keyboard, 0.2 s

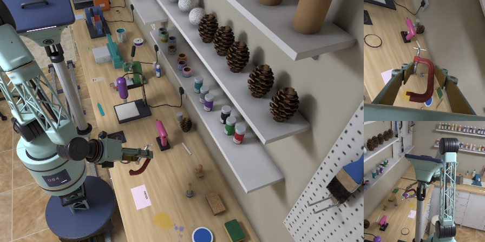R -173 1039 738, 61 69 39, 79 -59 -20, 75. Base. Camera 1352, 0 74 68, 100 -1 0

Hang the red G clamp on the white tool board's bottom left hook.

> x10 B 46 1 0.0
